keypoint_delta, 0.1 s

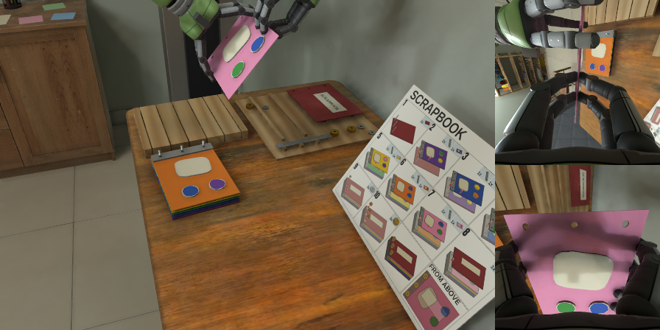R -25 356 947, 70 68 22, 65 -73 22, 126, tips 18 -88 137, 18 84 139, -18 84 138, -18 -88 137. L 36 290 877, -67 71 -21, 68 70 21, 0, tips 18 6 145, 18 -5 146, -18 -6 146, -18 5 145. Base. Camera 654, 0 59 81, 100 0 0

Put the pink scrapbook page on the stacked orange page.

R500500500500501501501502500t500527510i500455511m500459511r500547513 L500499500500500500500500500t500499499i500502499m500503499r500498499 B500500500
